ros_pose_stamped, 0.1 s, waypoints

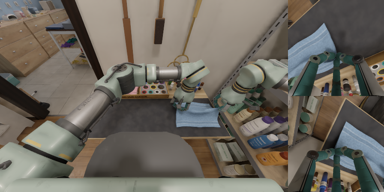R 410 -428 79, 1 0 -100, 2 100 0, 3, tips 0 -10 144, 9 0 141, -7 6 142. L 418 -199 79, 1 0 -100, 3 100 0, 1, tips 0 9 145, 8 -5 145, -7 -2 144. Base. Head 0 49. Camera 103 -4 534, 66 0 -75, 0 -100 0
right_pose: {position: {x: 0.4102, y: -0.4277, z: 0.0792}, orientation: {x: 0.011, y: 1.000, z: -0.001, w: 0.006}}
right_gripper: {position: 0.0027}
right_thumb: {thumb_x: 0.0000, thumb_y: -0.0101, thumb_z: 0.1437}
right_index: {index_x: 0.0085, index_y: -0.0003, index_z: 0.1409}
right_middle: {middle_x: -0.0067, middle_y: 0.0065, middle_z: 0.1424}
left_pose: {position: {x: 0.4182, y: -0.1991, z: 0.0790}, orientation: {x: 0.014, y: 1.000, z: 0.001, w: 0.007}}
left_gripper: {position: 0.0010}
left_thumb: {thumb_x: 0.0000, thumb_y: 0.0086, thumb_z: 0.1445}
left_index: {index_x: 0.0082, index_y: -0.0053, index_z: 0.1446}
left_middle: {middle_x: -0.0069, middle_y: -0.0018, middle_z: 0.1436}
base: {forward: 0.0000, left: 0.0000, turn_left: 0.000}
head: {pan: 0.000, tilt: 0.849}

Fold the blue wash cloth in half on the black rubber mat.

right_pose: {position: {x: 0.4111, y: -0.4221, z: 0.0944}, orientation: {x: 0.012, y: 1.000, z: -0.001, w: 0.006}}
right_gripper: {position: 0.0195}
right_thumb: {thumb_x: 0.0000, thumb_y: 0.0115, thumb_z: 0.1295}
right_index: {index_x: -0.0175, index_y: -0.0103, index_z: 0.1219}
right_middle: {middle_x: 0.0187, middle_y: -0.0107, middle_z: 0.1206}
left_pose: {position: {x: 0.4172, y: -0.1942, z: 0.0940}, orientation: {x: 0.010, y: 1.000, z: 0.002, w: 0.002}}
left_gripper: {position: 0.0271}
left_thumb: {thumb_x: 0.0000, thumb_y: -0.0149, thumb_z: 0.1286}
left_index: {index_x: -0.0216, index_y: 0.0129, index_z: 0.1177}
left_middle: {middle_x: 0.0217, middle_y: 0.0120, middle_z: 0.1188}
base: {forward: 0.0000, left: 0.0006, turn_left: 0.000}
